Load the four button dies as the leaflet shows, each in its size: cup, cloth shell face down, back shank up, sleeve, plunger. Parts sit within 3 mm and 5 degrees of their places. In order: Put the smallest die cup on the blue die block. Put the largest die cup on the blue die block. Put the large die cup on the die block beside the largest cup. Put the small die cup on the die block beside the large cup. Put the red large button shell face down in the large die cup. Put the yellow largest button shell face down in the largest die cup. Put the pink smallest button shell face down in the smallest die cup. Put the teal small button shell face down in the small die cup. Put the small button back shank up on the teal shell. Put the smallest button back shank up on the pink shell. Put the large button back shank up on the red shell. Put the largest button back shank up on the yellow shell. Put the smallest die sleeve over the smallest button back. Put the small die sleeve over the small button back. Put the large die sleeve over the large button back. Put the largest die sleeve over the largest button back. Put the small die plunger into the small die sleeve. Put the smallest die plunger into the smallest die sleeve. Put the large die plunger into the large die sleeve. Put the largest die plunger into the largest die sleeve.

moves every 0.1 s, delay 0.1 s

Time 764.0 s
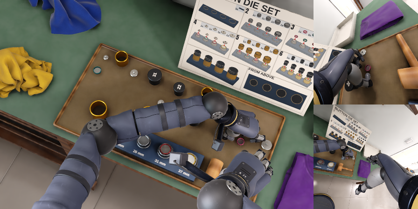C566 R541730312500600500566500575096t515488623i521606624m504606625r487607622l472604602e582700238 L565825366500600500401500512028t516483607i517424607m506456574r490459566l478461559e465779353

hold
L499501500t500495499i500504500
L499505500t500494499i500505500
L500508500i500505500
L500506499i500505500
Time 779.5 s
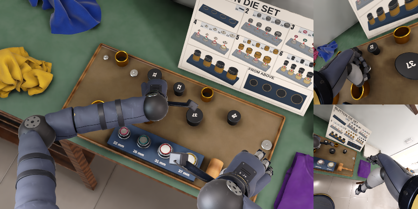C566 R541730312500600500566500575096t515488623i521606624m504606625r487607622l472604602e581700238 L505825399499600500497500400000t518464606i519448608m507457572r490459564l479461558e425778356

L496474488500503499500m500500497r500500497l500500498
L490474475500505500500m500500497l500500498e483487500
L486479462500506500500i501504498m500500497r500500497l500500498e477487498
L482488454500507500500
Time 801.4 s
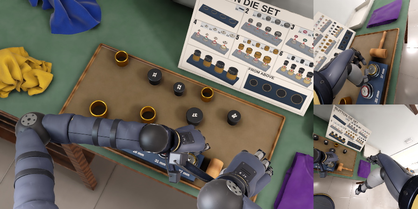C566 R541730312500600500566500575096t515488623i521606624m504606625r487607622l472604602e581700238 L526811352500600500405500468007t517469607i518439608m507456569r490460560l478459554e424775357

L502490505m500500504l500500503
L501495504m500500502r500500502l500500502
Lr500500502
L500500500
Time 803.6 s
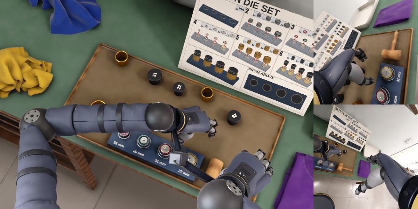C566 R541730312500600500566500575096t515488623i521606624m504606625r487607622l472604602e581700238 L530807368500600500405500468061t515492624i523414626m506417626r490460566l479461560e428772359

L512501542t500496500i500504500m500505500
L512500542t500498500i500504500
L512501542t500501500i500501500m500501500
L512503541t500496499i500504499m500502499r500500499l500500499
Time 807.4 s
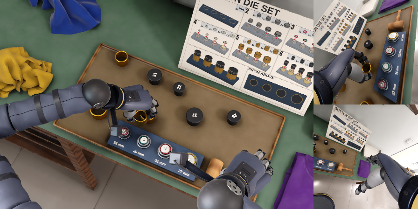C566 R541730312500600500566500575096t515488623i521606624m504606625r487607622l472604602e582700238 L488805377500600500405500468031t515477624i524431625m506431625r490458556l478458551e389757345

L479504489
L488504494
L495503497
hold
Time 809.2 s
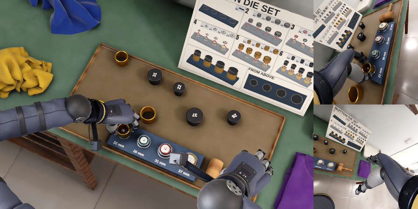C566 R541730312500600500566500575096t515488623i521606624m504606625r487607622l472604602e582700238 L478815372500600500405500468031t515477624i524431625m506431625r490457556l478458551e381751339

L500498500t500501500i500499500m500499500
L500497500t500502500i500498500m499498500
L500496501t500503500i500497500m500497500
L499493504t500504500i500496500m500496500
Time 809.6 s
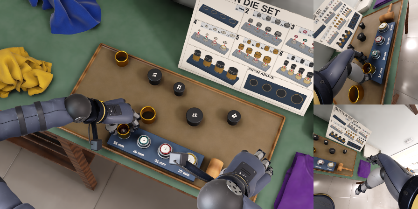C566 R541730312500600500566500575096t515488623i521606624m504606625r487607622l472604602e582700238 L478814373500600500405500468037t515480625i524428625m506428626r490457556l478458551e381750339

L499491511t500507500i500492500m500491500r500502504l500502504
L499491525l500501503
L498492537m500495500r500502507l501502506
L497494546r500500504l501500503
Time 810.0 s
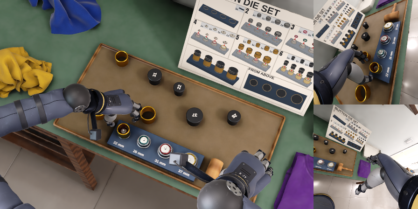C566 R541730312500600500566500575096t515488623i521606624m504606625r487607622l472604602e582700238 L477810380500600500405500468050t515486625i524421625m506420626r490459559l478459554e382751340

L497496549i500499500m501500500r500500504l500500503
L497498550l500500502
L497499550r500500502
L497501550r500500502
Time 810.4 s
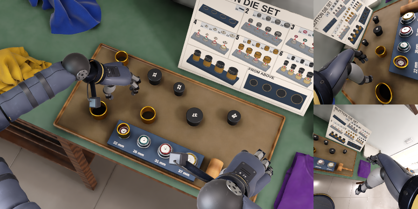C566 R541730312500600500566500575096t515488623i521606624m504606625r487607622l472604602e582700238 L476809402500600499405500468052t515487625i524420625m506420626r490459564l478460558e390758346

L497501551l501500501e531513517
L497503551r500501501e537510519
L497504549l500501501e541507519
L497506542l500501501
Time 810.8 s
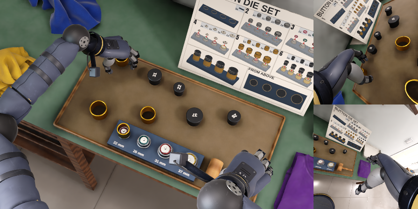C566 R541730312500600500566500575096t515488623i521606624m504606625r487607622l472604602e582700238 L475810423500600499405500468052t515487625i524420625m507420626r490459566l479460559e404764353

L498508533
L499509521
L499508510
L499504504
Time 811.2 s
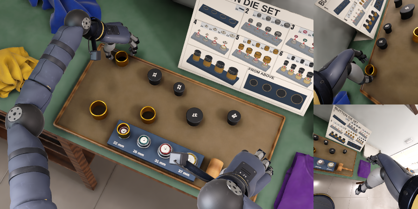C566 R541730312500600500566500575096t515488623i521606624m504606625r487607622l472604602e581700238 L475813436500600499405500468052t515487625i524420625m507420626r490460566l478461560e420766359

hold
L500500500
hold
L500502499t500496500i500504500m500505500
L499507500t500495500i500505500m500506500
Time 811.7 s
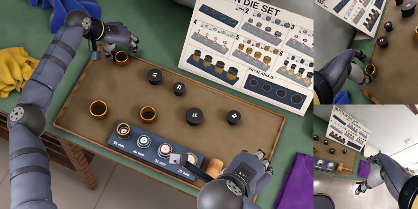C566 R541730312500600500566500575096t515488623i521606624m504606625r487607622l472604602e581700238 L475814436500600500405500468052t515487625i524420625m507420626r490460566l478461560e421766359

L499512500t500495500i500505500m500506500
L500513500t500495500i500505500m500506500
L500510500t500495500i500505500m500506500
L500506500t500495500i500505500m500500499
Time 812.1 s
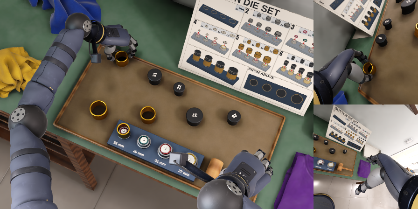C566 R541730312500600500566500575096t515488623i521606624m504606625r487607622l472604602e581700238 L474819436500600500405500468039t515481625i524426625m507427626r490460566l478461560e422768359

Lt500497499i500501500m500502499
Lt501492498i499503499m500505498r500500499l500499499
Lt501487497i499505499m500508498r500500497l501500497
L500499499t501490498m500506499l501499497
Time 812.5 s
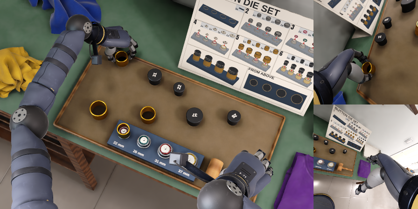C566 R541730312500600500566500575096t515488623i521606624m504606625r487607622l472604602e581700238 L474820436500600500405500468037t515479624i524428625m507428625r490460565l478461559e422768359

L500494498r500500497
L501488496r500500497l501500498
L504480488l500500498
L507474476r500500497l500500498
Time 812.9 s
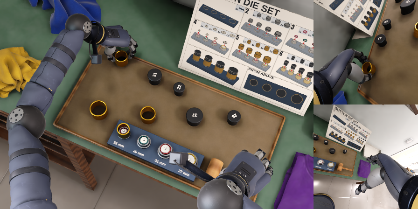C566 R541730312500600500566500575096t515488623i521606624m504606625r487607622l472604602e581700238 L475816435500600500405500468036t515479624i524428625m507428626r490460562l479460556e420768358

L509476463
L512481454t501489498m499506498r500499497l500499498
L513487451t501487498i499506499m499507498l500499498
L514491450t501486498m500508498r500499498l500499498
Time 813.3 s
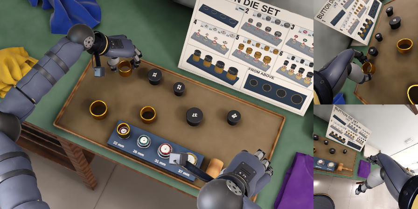C566 R541730312500600500566500575096t515488623i521606624m504606625r487607622l472604602e581700238 L479807418500600501405500468036t515479624i524428625m506428625r490459559l478460553e406765354

L514494449i499507499r500499498l500499498e475486488
L514496449t500486497
L513496449r500499499
L514498449
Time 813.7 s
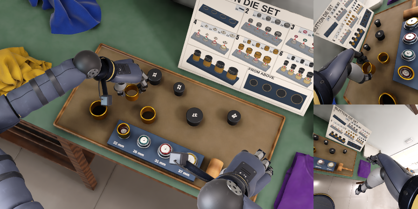C566 R541730312500600500566500575096t515488623i521606624m504606625r487607622l472604602e581700238 L484805396500600500405500468036t515479624i523428626m506429626r490458556l478458551e395760349

L514500449
L513501450
L512501456
L510502464
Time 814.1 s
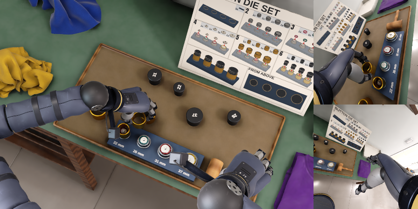C566 R541730312500600500566500575096t515488623i521606624m504606625r487607622l472604602e581700238 L490805373500600500405500468036t515479624i523428626m506428626r490458556l478458551e390757346

L507504476
L504504487
L501502495
L500500498
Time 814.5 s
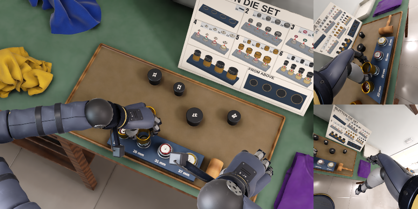C566 R541730312500600500566500575096t515488623i521606624m504606625r487607622l472604602e581700238 L492807366500600500405500468036t515479624i523428626m506428626r490458556l478458551e390758346

hold
hold
L500505500
L500511500
L500514500
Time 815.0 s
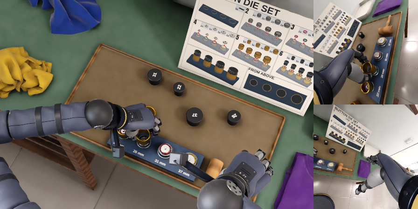C566 R541730312500600500566500575096t515488623i521606624m504606625r487607622l472604602e581700238 L492808365500600500405500468036t515479624i523428626m506428626r490458556l478458551e390758346

L500513500
L500511500
L500508500
hold
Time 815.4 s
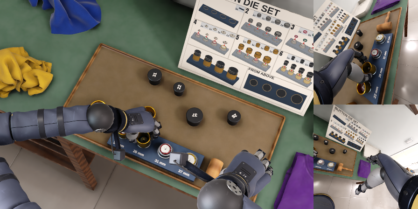C566 R541730312500600500566500575096t515488623i521606624m504606625r487607622l472604602e581700238 L492813365500600500405500468036t515479624i523428626m506428626r490458556l478458551e390759346

hold
hold
Lt501493499i500503499m500504499
Lt500501500i500501500m500501500
L500497499t500501500i500498500m500498500
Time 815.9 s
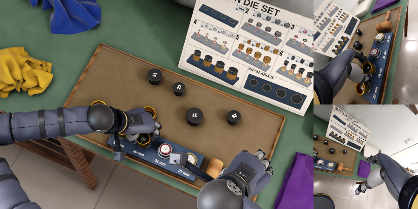C566 R541730312500600500566500575096t515488623i521606624m504606625r487607622l472604602e581700238 L492814365500600500405500468036t515479624i524428626m506428626r490458556l478458551e390760346

L500495500t500502500i500497500m500497500
L501490503t500503500i500496500m500496500
L502487509t500507500i500493500m500492500r500501502l500501501
L503489524t500508500i500492500m500491500l501503503
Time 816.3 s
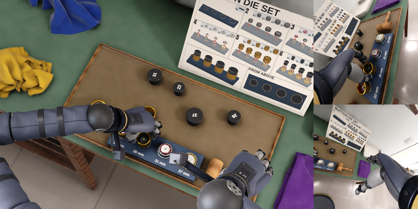C566 R541730312500600500566500575096t515488623i521606624m504606625r487607622l472604602e581700238 L492812366500600500405500468042t515482625i524425626m507425626r490458556l478458551e390759346

L505494538t500505500r500501506l501502505
L506502543r500501504l500501503
L506509539l500500502
L503512525m500500499r500500502l500499503
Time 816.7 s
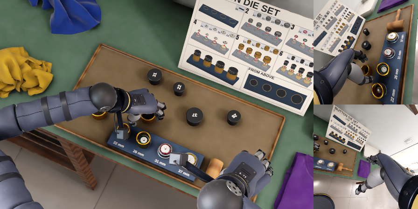C566 R541730312500600500566500575096t515488623i521606624m504606625r487607622l472604602e581700238 L494810380500600499405500468057t515489625i524417626m507417626r490460561l478461555e395762349

L501510511501500500500r500500502
L500506502r500500502l500500502
Lr500500502l500500501
Lr500500502
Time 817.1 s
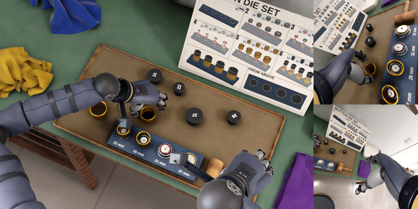C566 R541730312500600500566500575096t515488623i521606624m504606625r487607622l472604602e581700238 L495814387500600500405500468057t515489625i524417626m507417625r490460564l478460558e399765350

Ll501500501
L500502500t500496500i500504500m500504500r500500501l501501501
L500507500t500495500i500505500m500505500
L500513500i500505500
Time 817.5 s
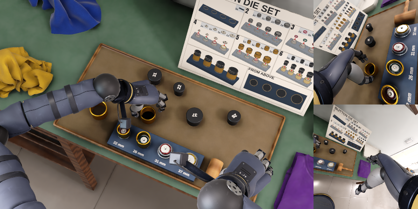C566 R541730312500600500566500575096t515488623i521606624m504606625r487607622l472604602e581700238 L495814387500600500405500468053t515487625i524419626m507419625r490460566l479461559e399765350

L500513500t500496500i500505500m500505500
L500510500t500496500i500505500m500505500
L500506500t500496500i500505500
Lt500501500i500501500m500505500
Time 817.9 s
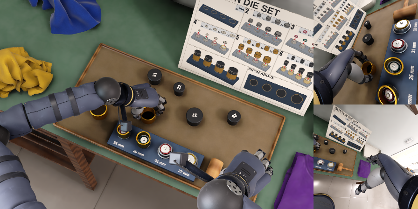C566 R541730312500600500566500575096t515488623i521606624m504606625r487607622l472604602e581700238 L496820387500600500405500468043t515483625i524425626m506425625r490460566l479461560e399766350

Lt501495499i500502499m500501499
Lt501489498i499505499m500503499r500500498l500500498
L500499500t501484497i499507498m500505498r500500497l501500497
L500494500i499507499
L501487499i499508499m500507499r500500497l501500497
L503475494r500500497
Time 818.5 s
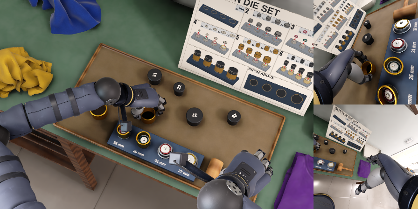C566 R541730312500600500566500575096t515488623i521606624m504606625r487607622l472604602e581700238 L495818387500600500405500468041t515481624i524426625m506425625r491460563l479461557e399766350

L506467487l500500498
L511466476r500500497l500500498e502490503
L516472465
L519482457r499499497l500499498
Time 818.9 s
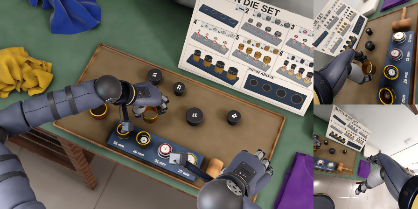C566 R541730312500600500566500575096t515488623i521606624m504606625r487607622l472604602e581700238 L498807381500600500405500468041t515481624i524426625m507426625r491460560l479461554e399763351

L521492455
L518501461
L514509469r500499499l500499499
L508512481
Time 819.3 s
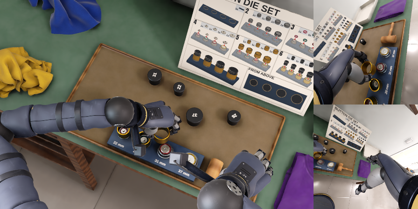C566 R541730312500600500566500575096t515488623i521606624m504606625r487607622l472604602e581700238 L506803362500600500405500468041t515481624i524426625m507426625r490460557l479460552e404765353

L504510492
L501505498r500498499l500499499
L500501499
hold
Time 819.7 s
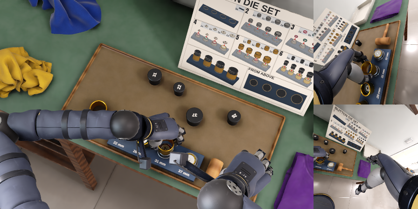C566 R541730312500600500566500575096t515488623i521606624m504606625r487607622l472604602e581700238 L508807358500600500405500468041t515481624i524426625m507426625r490457556l478458551e405767353

hold
L500505499
L500511499
L500514499
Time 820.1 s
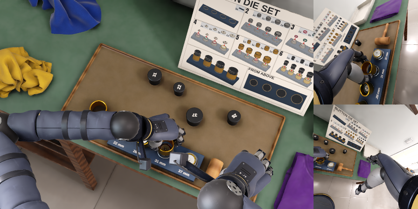C566 R541730312500600500566500575096t515488623i521606624m504606625r487607622l472604602e581700238 L508808358500600500405500468041t515481624i524426625m507426625r490457556l478458551e405767353

L500513500
L500510500
L500507500
L500504499
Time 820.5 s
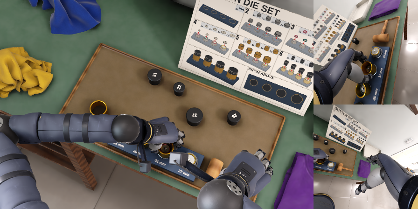C566 R541730312500600500566500575096t515488623i521606624m504606625r487607622l472604602e581700238 L508814358500600500405500468041t515481624i524426625m507426625r490457556l478458551e405769353

hold
hold
hold
Lt501493499i500504499m500504499
L500498500t501500500i500501500m500501500
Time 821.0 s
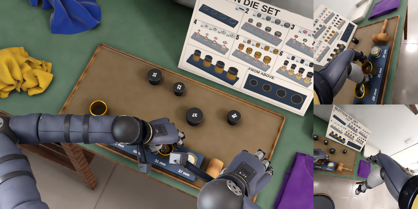C566 R541730312500600500566500575096t515488623i521606624m504606625r487607622l472604602e581700238 L508814358500600500405500468041t515481624i524426625m507426625r490457556l478458551e405769352

L500497500t500501500i500498500m500498500
L500495500t500502500i500497500m500497500
L498491501t500503500i500496500m500496500
L494487503t500508500i500492500m500492500r500501502l500501501
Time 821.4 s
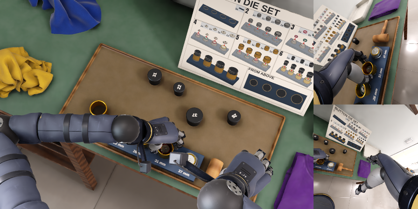C566 R541730312500600500566500575096t515488623i521606624m504606625r487607622l472604602e581700238 L508812358500600500405500468047t515484624i524423625m507422625r490457556l478458551e404768353

L483485510t500508500i500492500m500492500r500503503l501503503
L472484518r500502506l501502505
L463488524r500501504
L459494527l500500502
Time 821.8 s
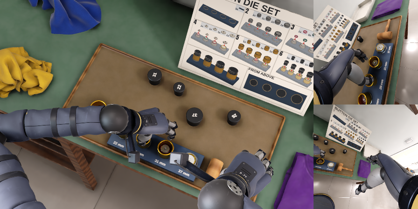C566 R541730312500600500566500575096t515488623i521606624m504606625r487607622l472604602e581700238 L499807364500600500405500468062t515492624i524415625m507415625r490460561l479461555e398763350

L457499528r500500502l500500502
L457500528
L457501528r500500502
L458502527r500500502l500500502
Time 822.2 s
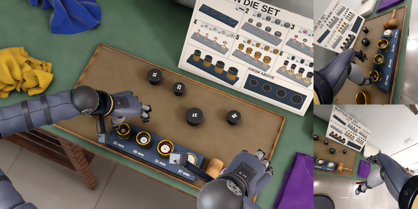C566 R541730312500600500566500575096t515488623i521606624m504606625r487607622l472604602e582700238 L479806378500600500405500468063t515492624i524415625m507415625r490460563l478461557e383751340

L458505527r500500502
L459508526r500500502
L465512522l501500501
L474515517
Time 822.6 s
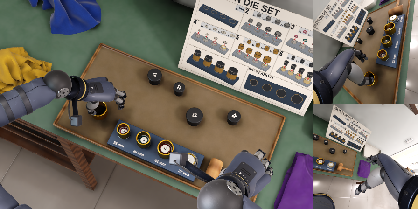C566 R541730312500600500566500575096t515488623i521606624m504606625r487607622l472604602e582700238 L462809389500600500405500468063t515492624i524415625m507415625r490460566l479461559e378746335

L485513510
L494510504
L499506500
hold
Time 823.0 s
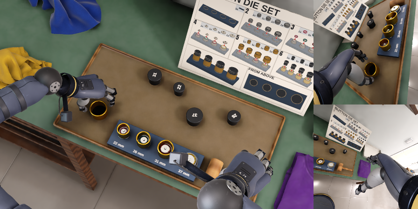C566 R541730312500600500566500575096t515488623i521606624m504606625r487607622l472604602e581700238 L458814392500600500405500468063t515492624i524415625m507415625r490460566l479461559e378746335

hold
hold
L500506500t500494500i500505500m500505500
L500512500
L500513500t500494500i500505500m500505500
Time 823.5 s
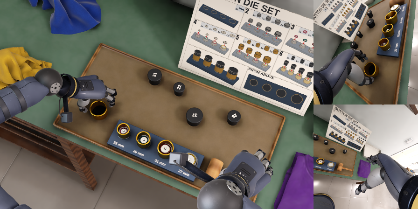C566 R541730312500600500566500575096t515488623i521606624m504606625r487607622l472604602e581700238 L458815391500600500405500468061t515491624i524416625m507416625r490460566l479461559e378746335

L500510500t500495500i500505500m500505500
L500505500t500496500i500505500m500505500
Lt500501500i499500500m500505500
L500501499t500496500i499502500m500502500
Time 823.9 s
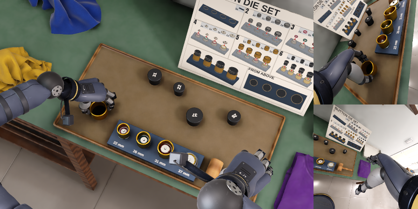C566 R541730312500600500566500575096t515488623i521606624m504606625r487607622l472604602e581700238 L458819392500600500405500468049t515486624i524422626m507422626r490460566l479461559e378747336

Lt501490499i499505499m500504499r500500497l500500498
L500499499t501484498i500507499m500505498
L500494499m500506498r500500497l501500497
L501487499t501485498i499508499m500508498r500500497
